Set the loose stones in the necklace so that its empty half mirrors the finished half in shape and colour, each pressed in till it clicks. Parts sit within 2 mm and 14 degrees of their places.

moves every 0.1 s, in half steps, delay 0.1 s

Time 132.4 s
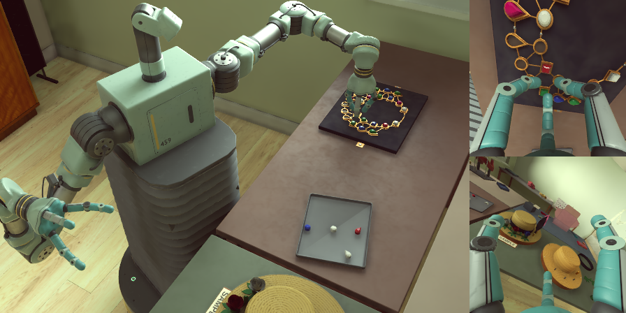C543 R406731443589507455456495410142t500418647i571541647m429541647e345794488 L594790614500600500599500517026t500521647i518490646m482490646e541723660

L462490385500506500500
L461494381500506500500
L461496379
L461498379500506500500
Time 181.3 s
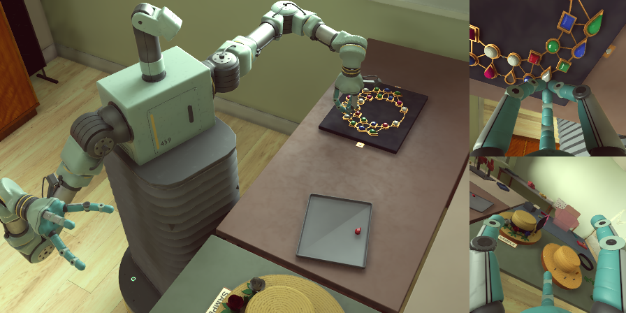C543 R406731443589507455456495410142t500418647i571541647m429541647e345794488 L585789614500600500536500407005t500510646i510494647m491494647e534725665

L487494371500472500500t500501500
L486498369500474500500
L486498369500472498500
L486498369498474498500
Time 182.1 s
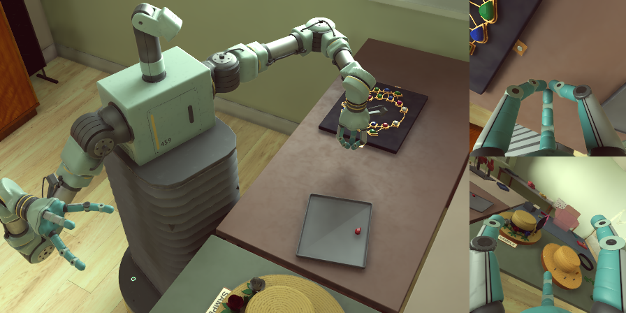C543 R406731443589507455456495410142t500418647i571541647m429541647e345794488 L580788567500600500565500424004t500511647i509495646m491495646e560727637

L487498371500472500500e552498379
L487496371498474500500e541498378
L487498371498474500500
L487496371498474498500
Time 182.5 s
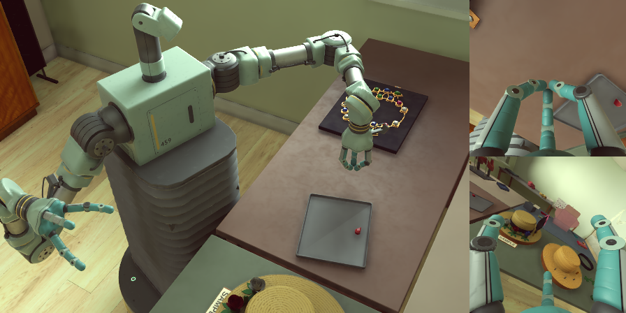C543 R406732443589507455456495410142t500418647i571541647m429541647e345794488 L578788543500600500577501436004t500511647i509495646m491495646e570727615

L487498371500472498500
L487498371500472498500
L487500371500474500500
L487502373498474500500
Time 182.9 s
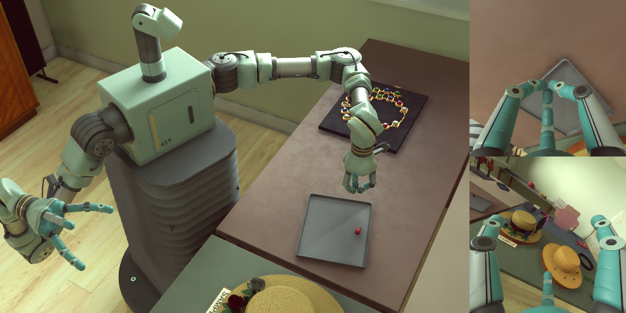C543 R406731443589507455456495410142t500418647i571541647m429541647e345794488 L576788519500600501587500450004t500511647i509495646m491495646e573728592

L487504379498474500500
L489506397498474498500
L491508418500476498500
L493508448500482498500
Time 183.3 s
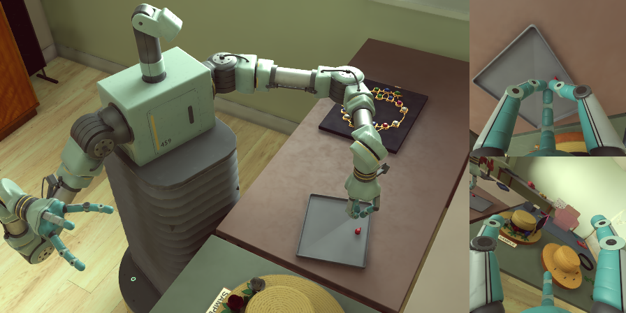C543 R406732442589507455456495410142t500418647i571541647m429541647e345794488 L574789499500600500593500463004t500511647i509495646m491495646e571730569

L496508472498488500500
L499506490498494500500
L500504498
hold
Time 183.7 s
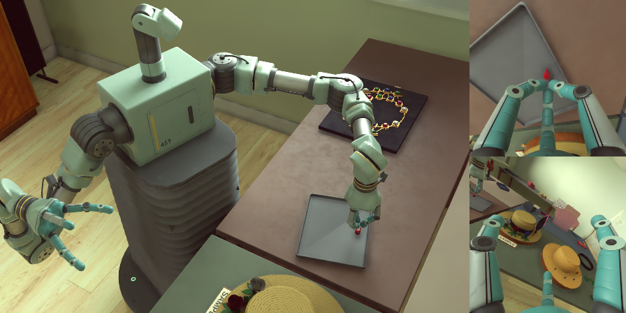C543 R406732442589507456456495410142t500418647i571541647m429541647e345794488 L574791492500600500596500472005t500511647i509495646m491495646e569731562

L500500502
hold
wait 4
L500498504
hold
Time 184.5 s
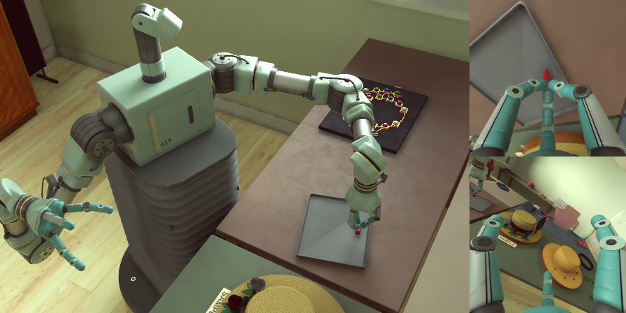C543 R406732442589507456456495410142t500418647i571541647m429541647e345794488 L574792491500600500596500472005t500511647i509495646m491495646e569731562

hold
hold
L500504504500498500500
L501510506
L503518508500496500500
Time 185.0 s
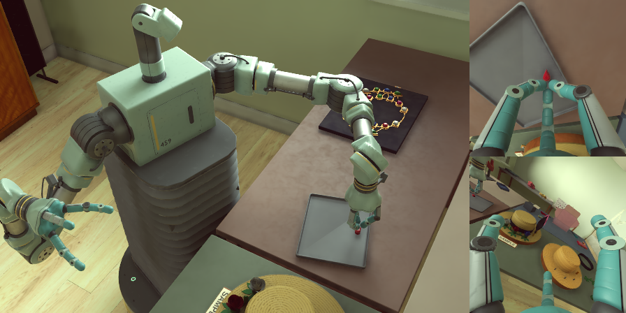C543 R406732442589507456456495410142t500418647i571541647m429541647e345794488 L574792492500600500596500473005t500511647i509495646m491495646e569732562

L503522508500496500500
L501524508
L499520506
L494510505
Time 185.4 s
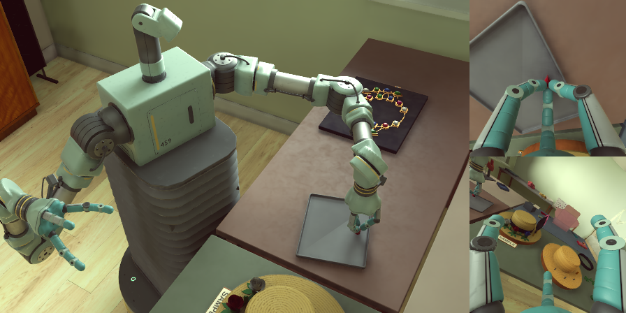C543 R406732442589507456456495410142t500418647i571541647m429541647e345794488 L574796493500600500597500475005t500511647i509495646m491495646e569734563

L492502505
L488498505
L488496505
L490494505
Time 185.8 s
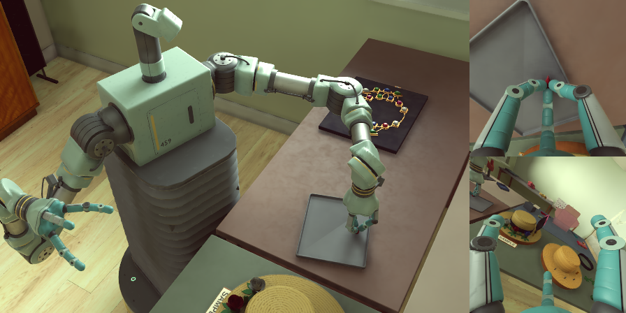C543 R406732442589507456456495410142t500418647i571541647m429541647e345794488 L573798493500600500597500475005t500511647i509495646m491495646e569735564

L496492504
hold
L500494502
hold
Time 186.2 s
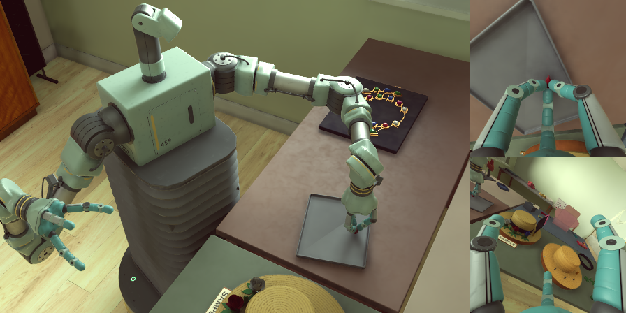C543 R406732442589507456456495410142t500418647i571541647m429541647e345794488 L572797494500600500597500475005t500511647i509495646m491495646e570735564

hold
hold
Lt500504500i504498500m496498500
Lt500509500i508496500m492495500
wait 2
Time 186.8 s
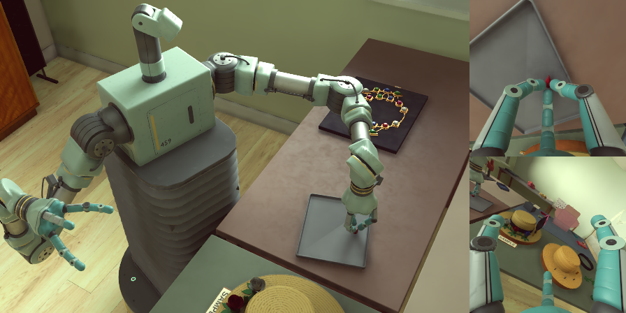C543 R406732442589507456456495410142t500418647i571541647m429541647e345794488 L572797494500600500597500475011t500514647i512493646m488493646e570735564

hold
hold
L498498502
L498504500
L498510500
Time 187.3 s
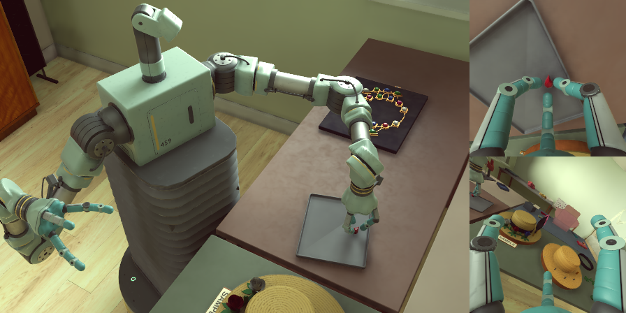C543 R406732442589507456456495410142t500418647i571541647m429541647e345794488 L572797494500600500597500475022t500520647i516491646m483490646e570735564

L498516500
L498516502
hold
hold
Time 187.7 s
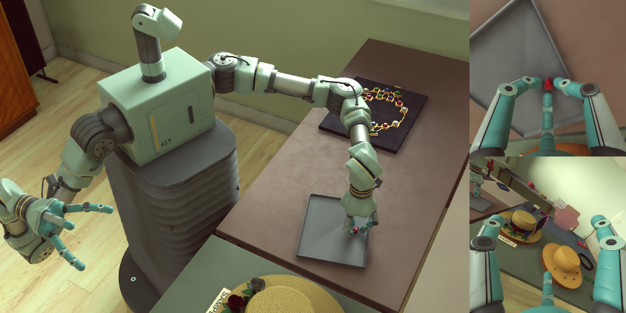C543 R406732442589507456456495410142t500418647i571541647m429541647e345794488 L572800493500600500597500475023t500520647i517490646m483490646e569736564

hold
Lt500495500i496502500m504502500
hold
L500498502t500495500i496502500m504502500
Lt500495500i496502500m504503500
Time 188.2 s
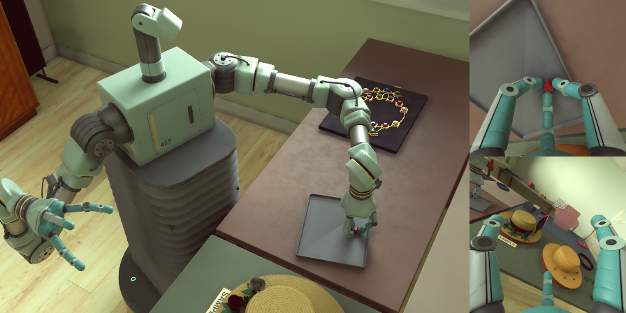C543 R406732442589507456456495410142t500418647i571541647m429541647e345794488 L572800494500600500597500475017t500516647i514492646m485491647e569737564

Lt500495500i496502500m504503500
Lt500499499i498501499m502502499
Lt500496497i494504496m506504496
Lt500494496i492505494m508505494
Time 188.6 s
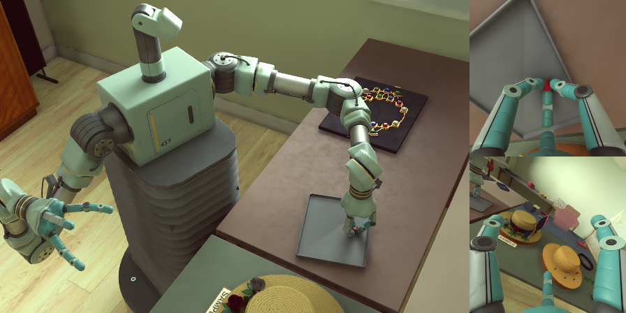C543 R406732442589507456456495410142t500418647i571541647m429541647e345794488 L572800493500600500597500475012t500513647i513492647m487492647e569736564

L498496502i492505496m508504496
L498488502i493504496
L498476504
L499464508500504500500
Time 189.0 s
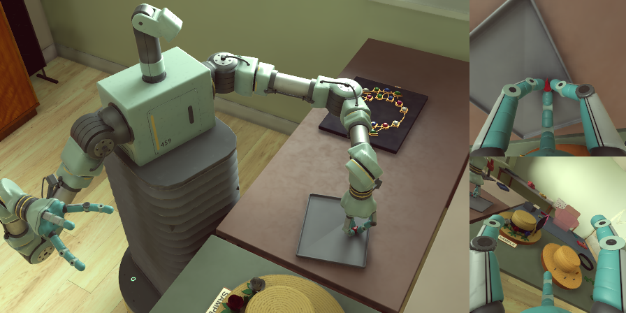C543 R406732442589507456456495410142t500418647i571541647m429541647e345794488 L572800494500600500597500475011t500513646i512493646m488493646e569736564

L500456524500512500500
L504454548500522500500
L509456576500526500500
L509466600500530500500
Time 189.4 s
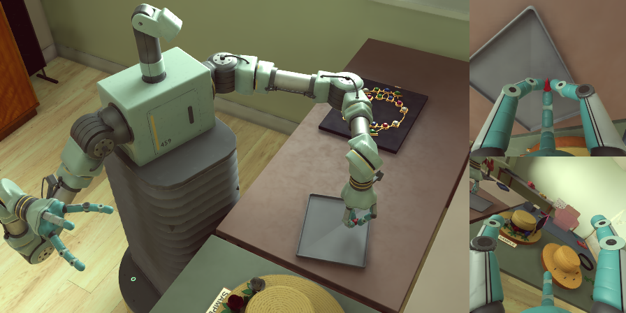C543 R406732442589507456456495410142t500418647i571541647m429541647e345794488 L572793497500600500595500469011t500513646i512493646m488493646e571732568

L510478618500532500500
L511490627500532500500
L513494629500532502500
L513498629500530502500
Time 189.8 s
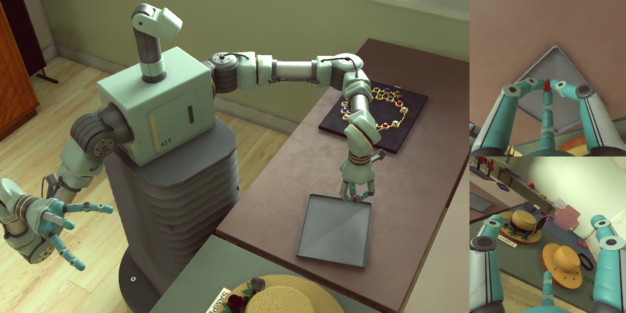C543 R406731443589507456456495410142t500418647i571541647m429541647e345794488 L574789517501600500587499451011t500513646i512493646m488493646e573728587

L513498627500530502500
L511498629500532500500
L511498629502532500500
L511498629502532500500
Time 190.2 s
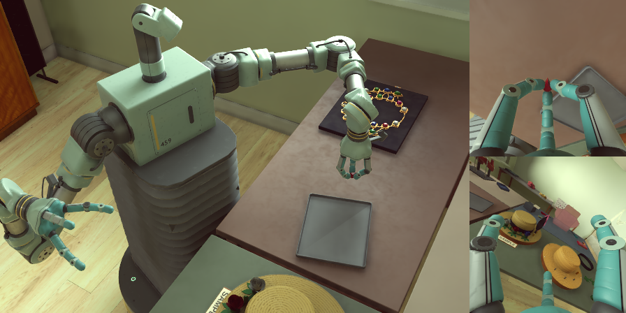C543 R406731443589507456456495410142t500418647i571541647m429541647e345794488 L577789540500600500576500435011t500513646i512493646m488493646e571727610

L511498627500530500500
L513498627500530500500
L513498627500532500500
L513498627502532500500
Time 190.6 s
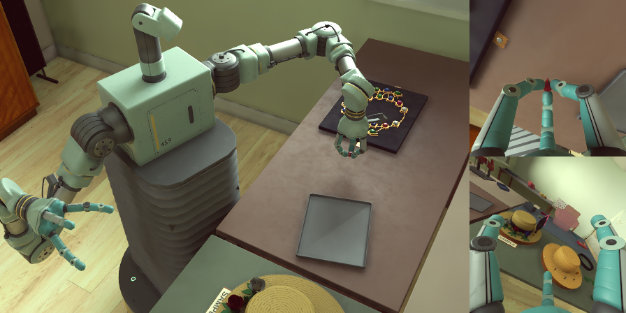C543 R406731443589507456456495410142t500418647i571541647m429541647e345794488 L579789564500600500562500421011t500513646i512493646m488493646e563727632

L511496627502532500500
L511496627502532500500
L513496629500532500500
L513498629500532500500e428496573
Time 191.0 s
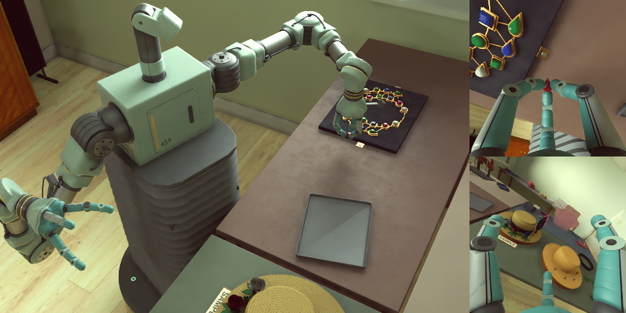C543 R406731443589507456456495410142t500418647i571541647m429541647e345794488 L581789587500600500544500410011t500513646i512493646m488493646e551727650

L513498629500530500500e427498565
L511498627500530500500e431496556
L511502626500532500500e434490548
L511506624502532500500e439486542
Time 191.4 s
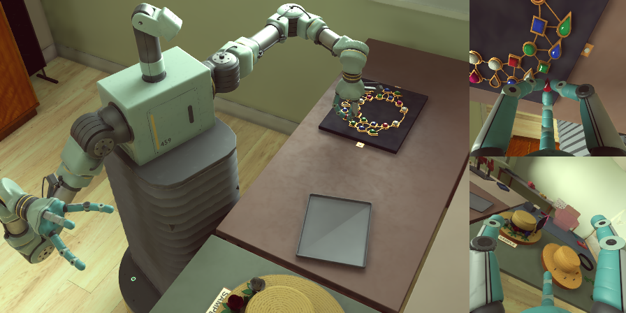C543 R406731443589507456456495410142t500418647i571541647m429541647e345794488 L584789610500600500527500404011t500513646i512493646m488493646e537726662

L512512613502532498500e451486530
L508514596502532500500e462494523
L506516570500528500500e475500514
L504516542500520500500e487498507
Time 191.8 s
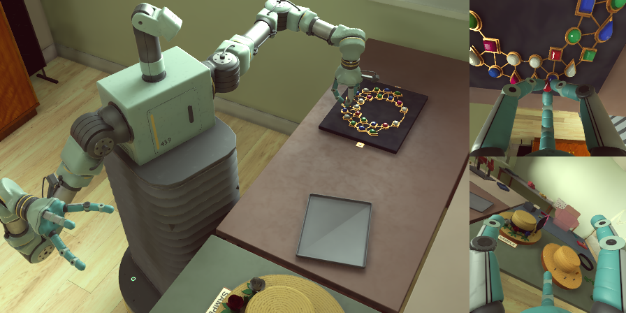C543 R406732443589507456456495410142t500418647i571541647m429541647e345794488 L586791631500600500507500400011t500513646i512493646m488493646e528724669

L502516520e496502502
L499512506e500502500
hold
hold
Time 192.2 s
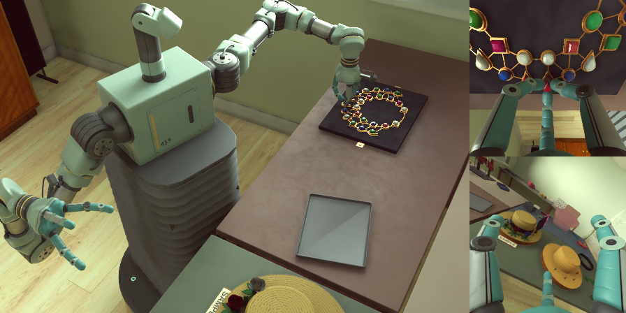C543 R406731443589507456456495410142t500418647i571541647m429541647e345794488 L587794637500600500498500400011t500513646i512493646m488493646e526724670

L498498500
hold
L498498500500502500500
hold
hold
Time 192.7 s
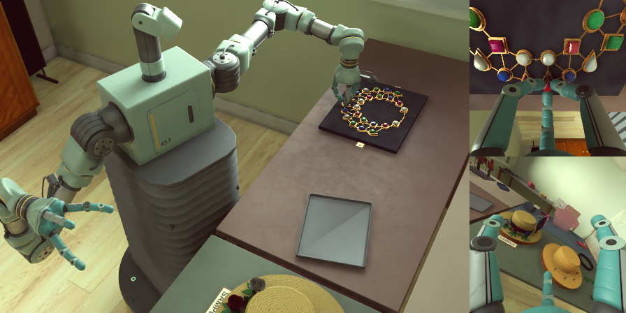C543 R406731443589507456456495410142t500418647i571541647m429541647e345794488 L587795637500600500497500400011t500513646i512493646m488493646e526724670

hold
hold
hold
L498496498
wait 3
L498500500
L498502500
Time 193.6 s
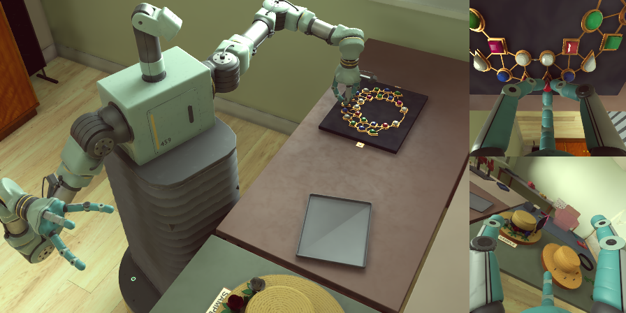C543 R406731443589507456456495410142t500418647i571541647m429541647e345794488 L587794637500600500497500400011t500513646i512493646m488493646e526724669

L498504498
L498506500
L498506500
L498504500
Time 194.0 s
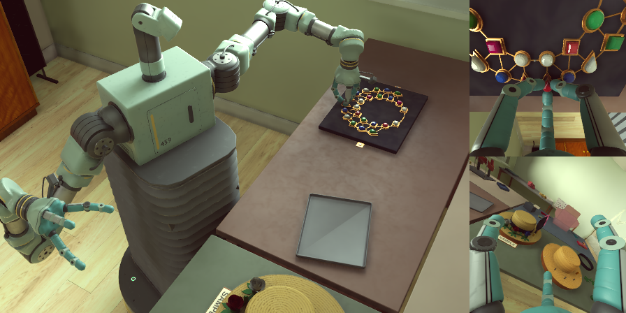C543 R406731443589507456456495410142t500418647i571541647m429541647e345794488 L587796636500600500497500400011t500513646i512493646m488493646e526725669

Li493504497m507505496
hold
hold
Lt500497499i497502499m504502498
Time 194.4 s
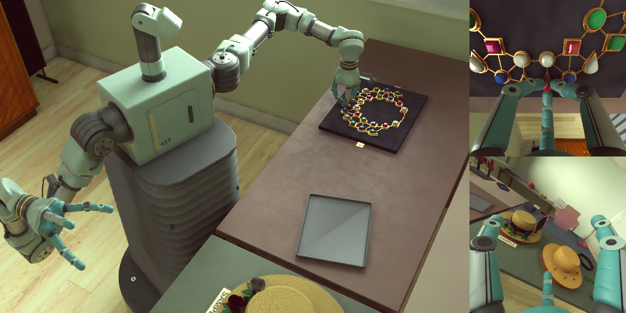C543 R406731443589507456456495410142t500418647i571541647m429541647e345794488 L587796636500600500497500400011t500513646i512493646m488493646e526725669

L498498500t500499500i500500499m500499500
L498496500t500502500i501499500m499499500
Lt500503500i502499500m498499500
Lt500503500i502499500m498499500
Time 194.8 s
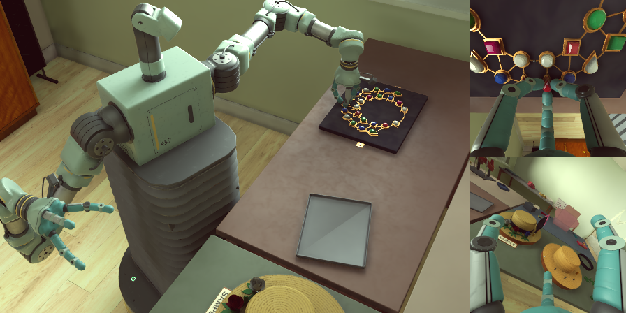C543 R406731443589507456456495410142t500418647i571541647m429541647e345794488 L587796636500600500497500400014t500514647i513492646m487492647e526725669

L498496500t500502500m498499500
L498494500t500502500
L498492500
L498482500i501500500m499500500
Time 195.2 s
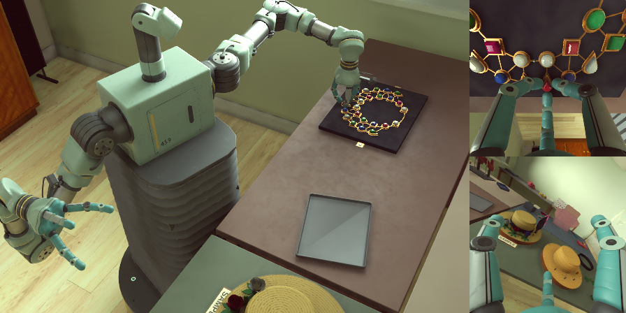C543 R406731443589507455456495410142t500418647i571541647m429541647e345794488 L587796636500600500497500400018t500517646i515491646m485491646e526725669

L498474500t500501500
L498476500m499500500
Li501499500
hold
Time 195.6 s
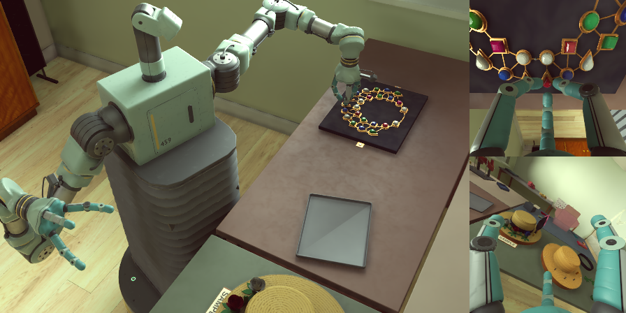C543 R406731443589507455456495410142t500418647i571541647m429541647e345794488 L587793636500600500497500400020t500518646i516491646m484491646e526723669

hold
L500498500t500496500i497502500m503502500
L502500500m504502500
Lt500495500m504502500
L500500500500498498500t500495500i496502500m504503500
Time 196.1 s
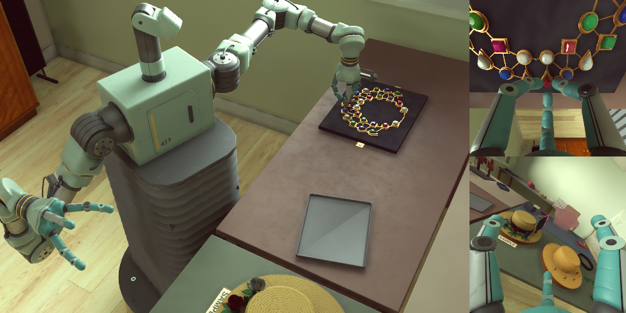C543 R406731443589507456456495410142t500418647i571541647m429541647e345794488 L587792636500600500497500400018t500517646i515491646m485491647e526723669

L498500500t500495500m504503500
L498500500t500495500i496502500m504503500
L498502500t500495500i496502500m505502500
L498504500t500495500i496502500m505502500
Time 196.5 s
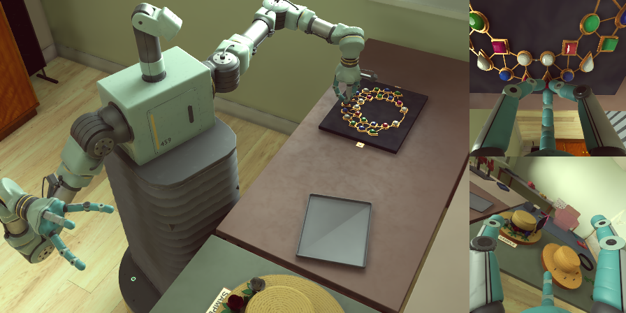C543 R406731443589507456456495410142t500418647i571541647m429541647e345794488 L587793636501600500498500400006t500510646i511494646m490495647e526724669

L498512500t500496500i496502500m505503500
L498518500t500497500i496503500m501501499
L500524500t500499500i496503500
L502530500t500494497i492505495m510507494e506514497
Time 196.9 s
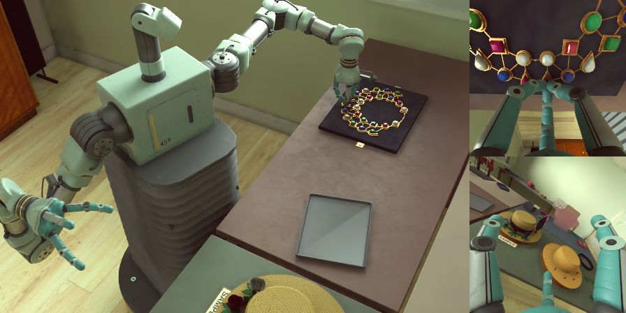C543 R406731443589507456456495410142t500418647i571541647m429541647e345794488 L587794636501600500498500400001t500506647i508495647m492495648e526724669

L500530502e502516500
hold
hold
hold
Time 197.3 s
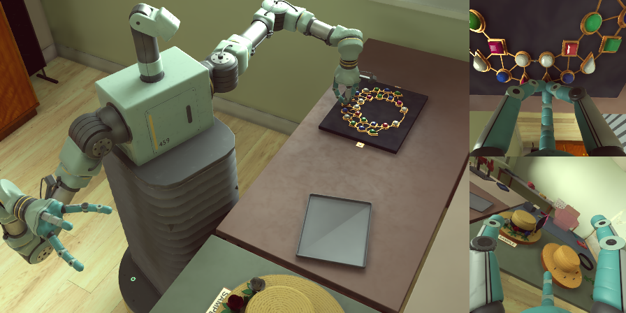C543 R405732442589507456456495410142t500418647i571541647m429541647e345794488 L587795636502600500498500400001t500505646i508494647m491493648e526725669

hold
L500512502t500497498i494505497m508506496
L500498502t500499499i498502499m503502499
L500490502t500501500i501500500m499499500
L500482502t500502500i502498500m498499500
